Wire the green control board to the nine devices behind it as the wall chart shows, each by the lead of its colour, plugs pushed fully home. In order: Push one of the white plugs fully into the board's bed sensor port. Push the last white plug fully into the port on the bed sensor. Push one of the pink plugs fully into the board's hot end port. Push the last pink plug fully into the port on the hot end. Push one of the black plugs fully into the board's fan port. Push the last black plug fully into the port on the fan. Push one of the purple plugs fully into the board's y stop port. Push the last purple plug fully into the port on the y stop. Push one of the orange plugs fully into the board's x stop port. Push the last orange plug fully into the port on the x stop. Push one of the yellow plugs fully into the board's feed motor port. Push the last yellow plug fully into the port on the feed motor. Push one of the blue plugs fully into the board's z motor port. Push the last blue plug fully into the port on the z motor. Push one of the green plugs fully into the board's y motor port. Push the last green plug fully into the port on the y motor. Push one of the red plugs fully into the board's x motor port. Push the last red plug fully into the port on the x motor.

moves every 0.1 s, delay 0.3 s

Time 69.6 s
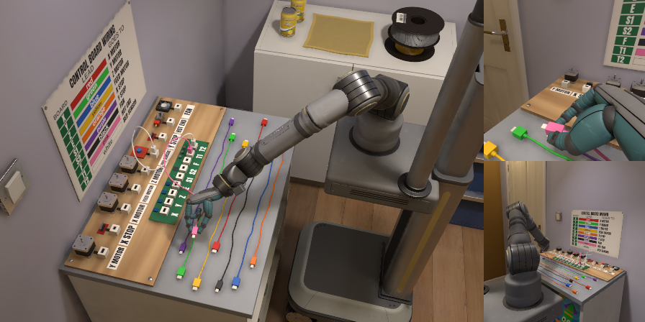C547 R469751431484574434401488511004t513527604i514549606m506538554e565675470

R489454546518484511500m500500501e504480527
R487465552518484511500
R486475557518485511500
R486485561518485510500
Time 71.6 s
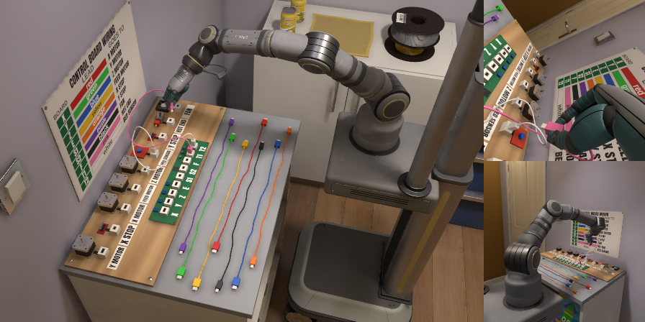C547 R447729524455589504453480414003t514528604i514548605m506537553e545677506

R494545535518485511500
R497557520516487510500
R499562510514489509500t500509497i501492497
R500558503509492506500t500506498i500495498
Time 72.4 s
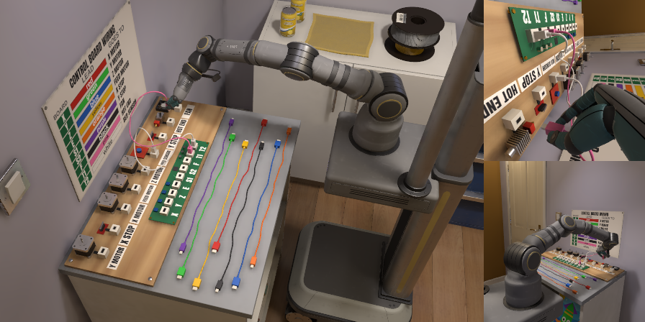C547 R443756541438577515478501403003t514527604i513549606m505537553e537693517

hold
hold
hold
R500503501500500501500i501494498
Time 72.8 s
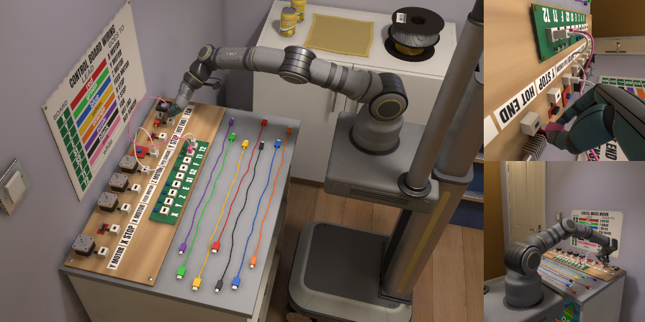C547 R443758541438577515478501403003t514528605i513549606m505537556e536695517

R501506501500500503500
R501508501499501503500
R501507501498502502500
R500505500498506501500
R500504499498509501500
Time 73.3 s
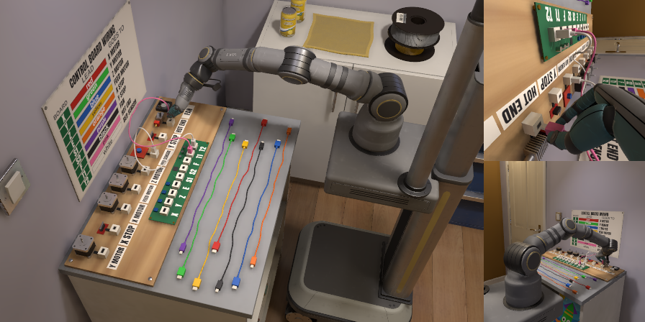C547 R443760541436575515478501403003t514527605i513549606m505537556e536695517

R500503500498502501500
R500502502498493501500t501506498i501494498
R500502503498493500500t502507498i501493498m500500499
R500503502498498500500t502509497i501491497m500500498
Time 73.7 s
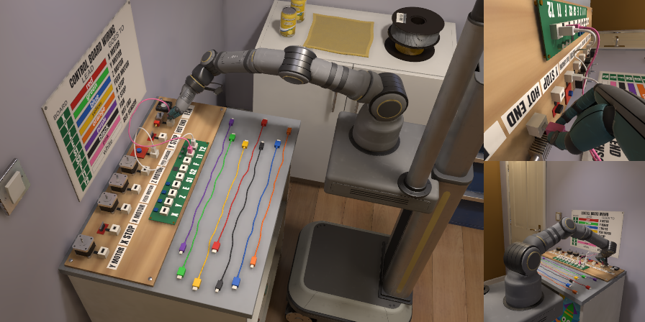C547 R443761540436575518472498404003t513527605i513549606m505537556e536694516

Rt502509497i502490497
R500502500499502500500t502510497i502489496m500500498
Rt502511496i502487495
hold
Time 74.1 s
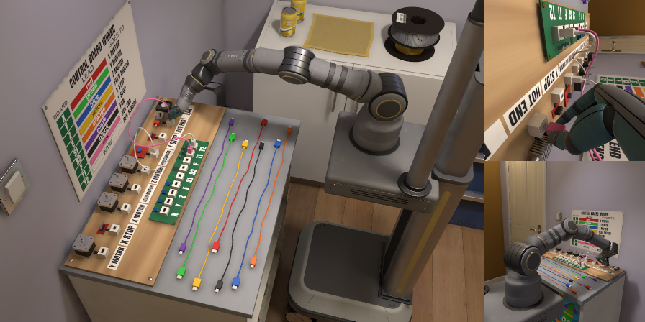C547 R443761541435575513476496403002t513528604i513549606m505537554e536696518

Ri502488496
Rt503512497
R500502501500501500500t503512496
R501502501498505500500t503513496i502487495
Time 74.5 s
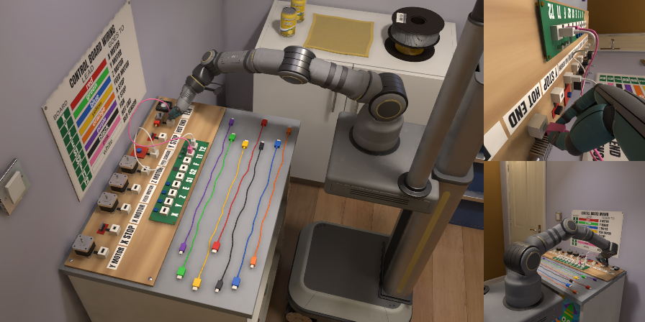C547 R443761541435575513475496403002t513528604i513548605m505537553e536696518

R501503501496510500500i502486495
R501504501496511500500
R500504501496509500500
R500505502497503500500
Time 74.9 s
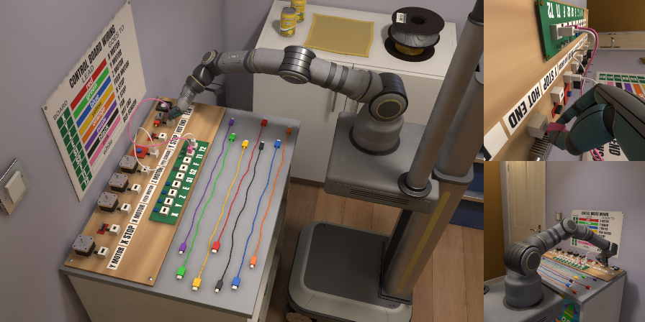C547 R443761541435575515471494404002t513528604i513549606m505537553e536695517

R500505502497498500500
hold
hold
R500505502500499500500
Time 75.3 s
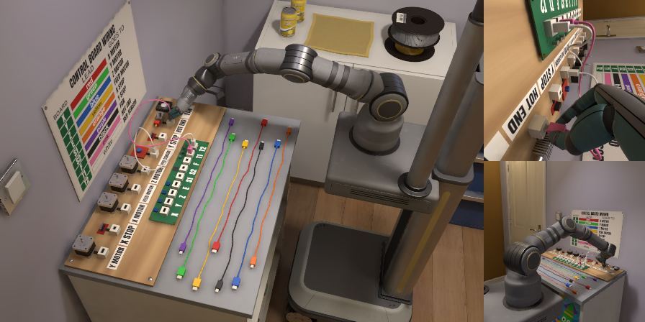C547 R444762541436575516466490407002t512529604i513549606m505537553e537694517

hold
hold
hold
R499505502500499499500t505513496i503485494
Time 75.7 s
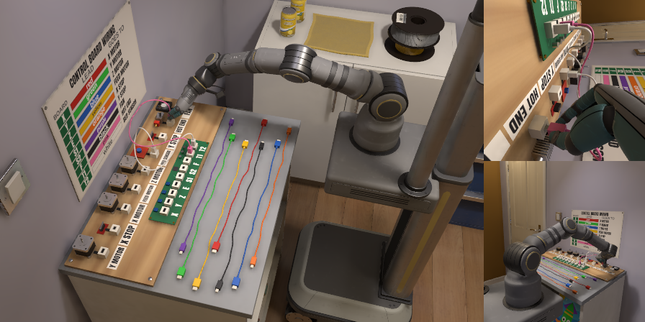C547 R444762541435575514468489406002t512529604i513549606m505537553e537694518

R499505502499499499500
R499506502499500499500
R499506502
R499506502499499500500
R499506502499496500500
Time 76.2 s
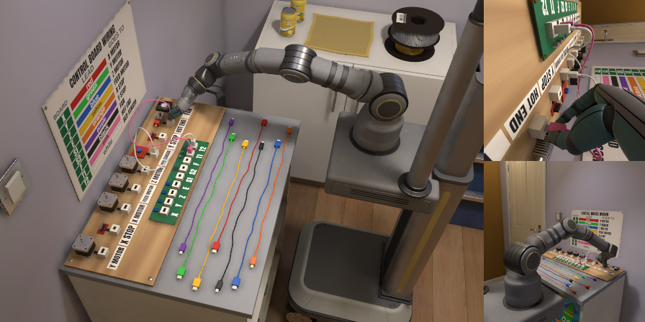C547 R444762541435575513468489406002t513529604i514549606m505537553e536695518

hold
hold
hold
hold
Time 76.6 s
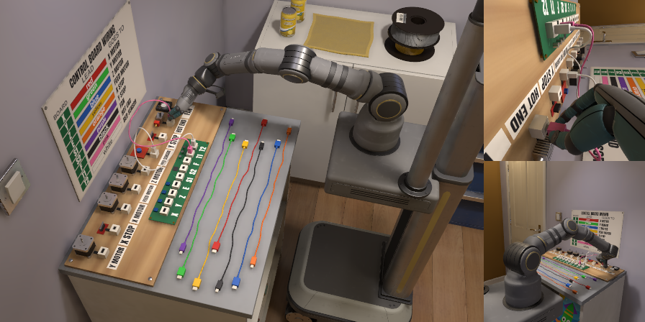C547 R443762541434574510471488405002t513529604i514549606m505537553e536696519

hold
R500507501501497499500t506518493i503479491
R499508501502495499500t506520492i503478490
R499510501502495499500
R499510501
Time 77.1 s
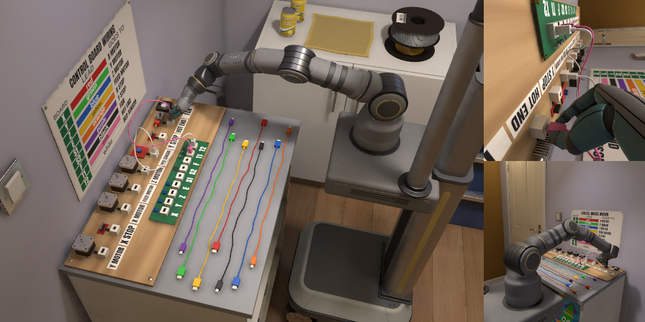C547 R443762541434574510472488405002t513529604i514549606m505537553e536697520

hold
R500507501
hold
hold
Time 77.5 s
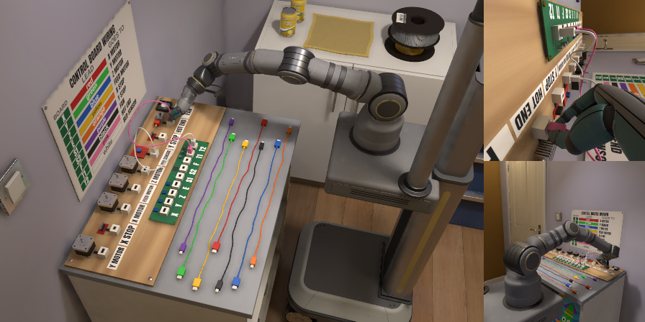C547 R443763541433574508476489403001t513530604i514549606m505537553e536698521

R499503500505499498500t506518493i503479491
R499501498509498497500t505513496i502485494
R499500498t502504499i501495498
Rt499500500i500501500
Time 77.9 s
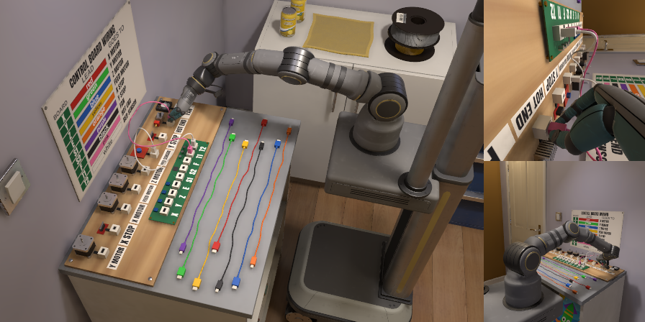C547 R443763541434574509476490403001t513530604i514549606m505537553e536698521

Rt499499500
R500501500501500500500t500499499i500502500
Rt500499500i500502500
R500500500
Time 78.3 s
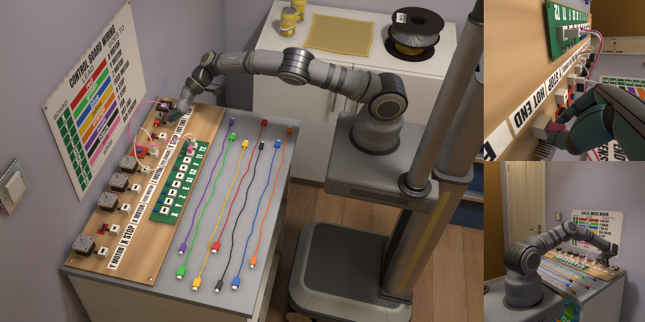C547 R443763541435575513478497403004t513527604i514550606m505537553e536697519

hold
R502498500
R510487496501499499500t501500499
R519474493502498497500t501498499i500502500e507474483
R523465490505494492500t500496500i499505500m500500502
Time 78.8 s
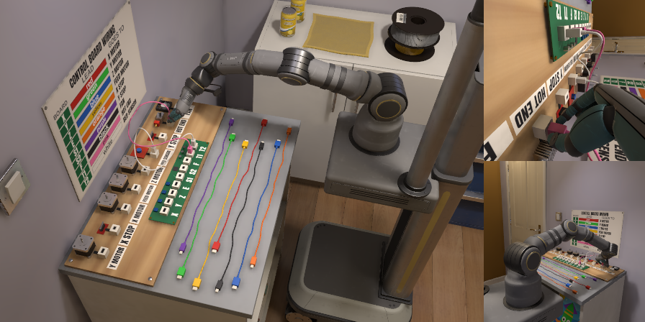C547 R443763540435575513478498403007t513526604i514552606m505537553e536697518

R523462491508490487500t499496501m500499506
R521462492510487484500t499498501m500498506
R520463492511486482500m500500503
R521464491512485481500m500500502
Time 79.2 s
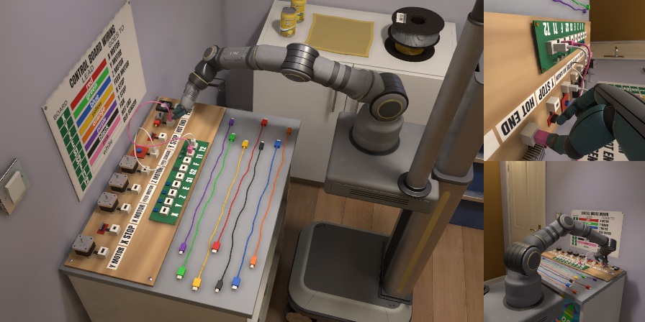C547 R450753537440579513485505401012t513522604i513557606m505537557e538689513

R524467490512485480500m500500502
R528472488512485480500m500500502
R531478487512485480500m500500502
R534484486512485480500m500500502
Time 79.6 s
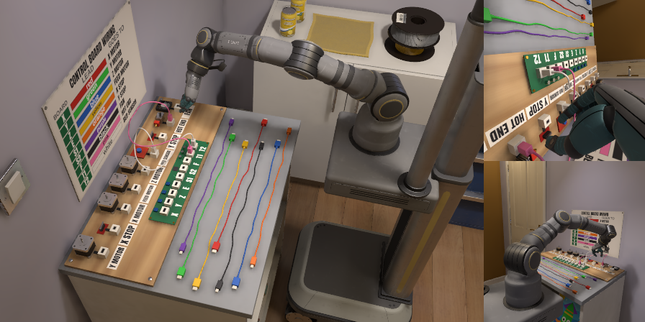C547 R456744535453587515500517401012t512522605i513557606m505536559e540686511

R535490485512484481500
R537494484512484481500m500501501
R537497483512484480500m500501501
R538499483512485480500
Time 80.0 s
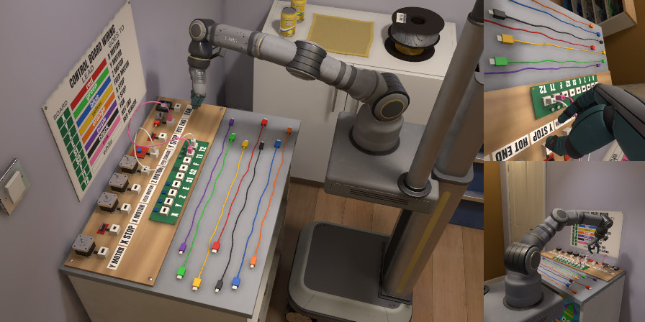C547 R466739530468593520521527406012t512522605i513557606m505536562e541684507

R538499483513485480500
R538499483513485480500
R538499483513484480500
R538500483512485480500
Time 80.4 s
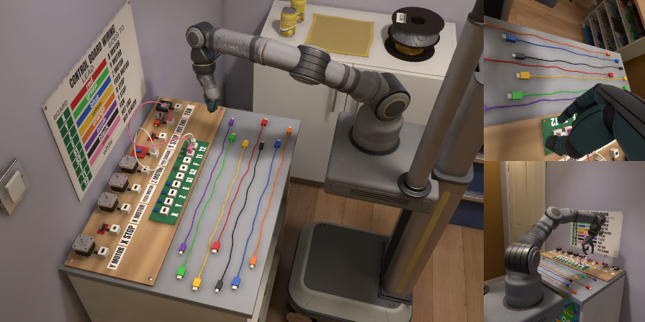C547 R480738525485595529544533417012t512522605i513557606m505537562e542683499

R538500483512485481500
R538501483512485481500
R538502483512484480500
R537507483512484480500
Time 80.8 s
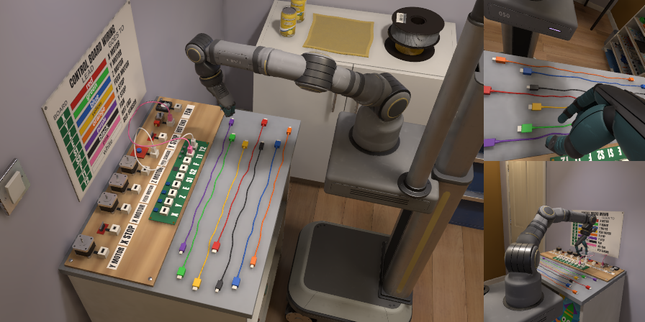C547 R492738519499592540564532430012t512522605i513557606m505537562e545682490

R535513484512484480500
R531521486512485480500
R526528488513485481500
R520534491513485481500
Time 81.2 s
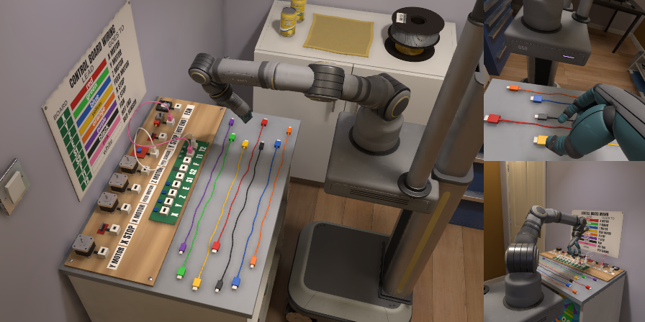C547 R504740514509585552580524446012t512522605i513557606m505537562e549683480

R515538493512485481500
R511541495512485481500
R509542496511485482500
R508540496509488486500
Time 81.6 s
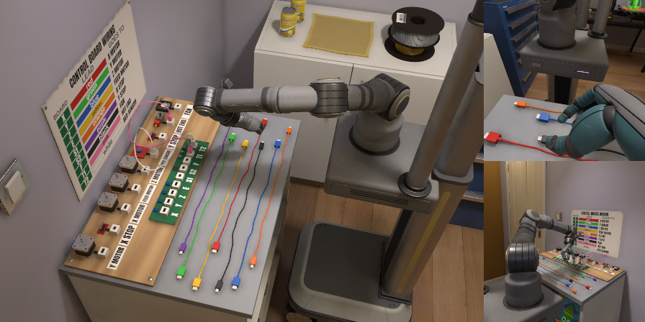C547 R510749511516576563591514460012t512522605i513557606m505537562e550690473

R508535497506492490500
R505524499
R503514500
hold
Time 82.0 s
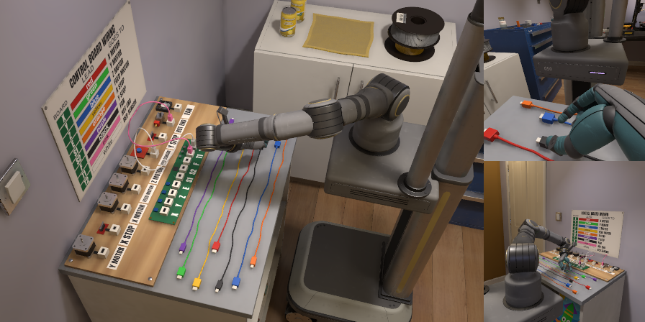C547 R512761510518565573597502474012t512522605i513557606m505537562e548702469

hold
hold
hold
R502504508500499500500
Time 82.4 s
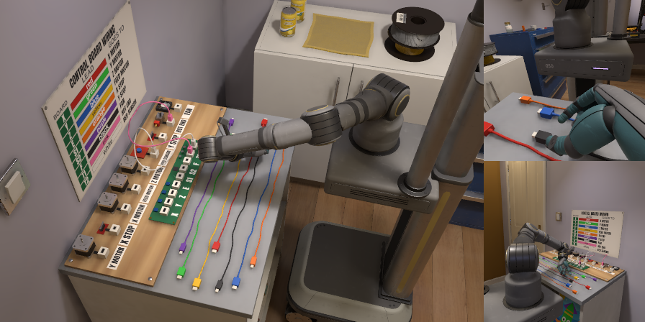C547 R513765510519564574597500475012t512522605i513557606m505537562e548704469

R504510515e501510496
R505517518e500518495
R504521515
R503517510
hold
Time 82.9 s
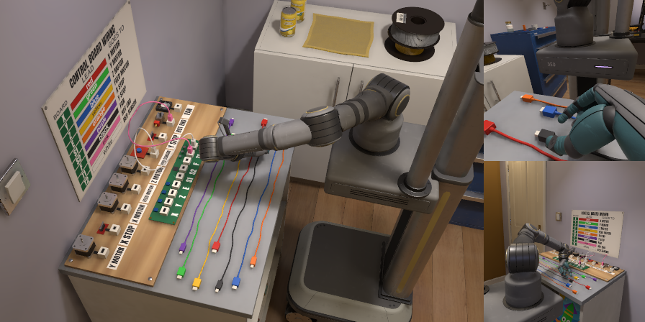C547 R514767513518564574597500476012t512522605i513557606m505537562e548706468

hold
Rt499503500i500495500
Rt498505500i500493500
R500502502
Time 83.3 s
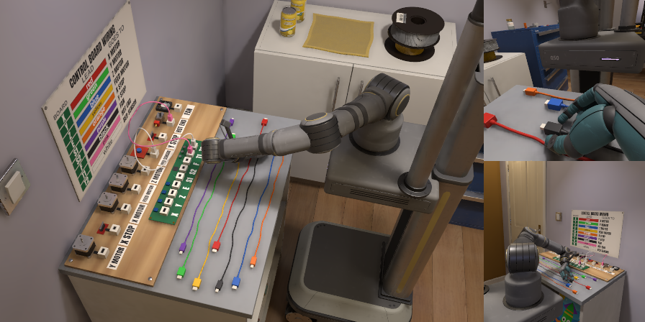C547 R515771515518564575597500476012t514522605i513557606m505537562e548709467

Rt498505500i500492500
Rt498506499i501492499
Rt498506499i501492499
Rt498504499
